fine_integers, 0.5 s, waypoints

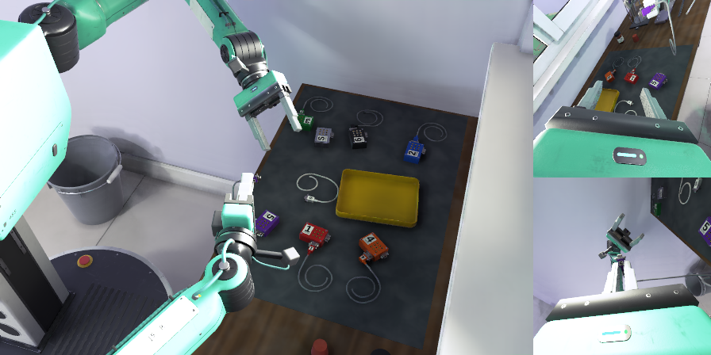R 543 76 200, -18 98 0, -1 0 -100, 10. L 556 247 164, 59 -68 -44, -75 -25 -61, 72. Camera 797 -540 941, -22 64 -74, 96 28 -4
54322,7605,19953,-15658,-1301,1537,956,55609,24717,16420,18127,-18889,16299,7176

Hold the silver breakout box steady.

54302,7639,19955,-15655,-1298,1535,0,56717,31738,13458,24236,-13061,12467,7176
